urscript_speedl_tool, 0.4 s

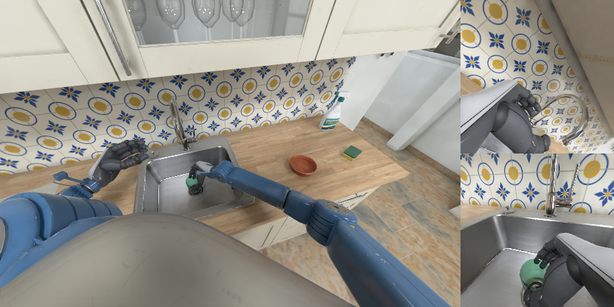R -212 774 524, -54 83 -17, -30 0 95, 67, tips 22 22 177, 30 111 178, 6 109 178, -18 104 173, -39 106 155. L -369 471 475, 89 1 46, 46 1 -89, 60, tips 21 -26 177, 30 -107 178, 6 -107 178, -18 -108 173, -39 -111 155. Camera 1591, 0 72 70, 100 0 0

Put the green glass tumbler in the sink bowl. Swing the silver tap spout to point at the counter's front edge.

speedl(in_tool([0.021, -0.001, -0.082, 0.00, 0.00, 0.00]), a=5) # right
rq_move(88) # right
set_thumb([-0.002, -0.031, 0.000]) # right
set_index([0.000, 0.033, 0.001]) # right
set_middle([0.000, 0.033, 0.000]) # right
set_ring([0.000, 0.047, 0.000]) # right
set_little([0.002, 0.039, 0.000]) # right
speedl(in_tool([0.000, 0.000, 0.000, 0.00, 0.00, 0.00]), a=5) # left
rq_move(143) # left
set_thumb([0.000, 0.000, 0.000]) # left
set_index([0.000, 0.000, 0.000]) # left
set_middle([0.000, 0.000, 0.000]) # left
set_ring([0.000, 0.000, 0.000]) # left
set_little([0.000, 0.000, 0.000]) # left
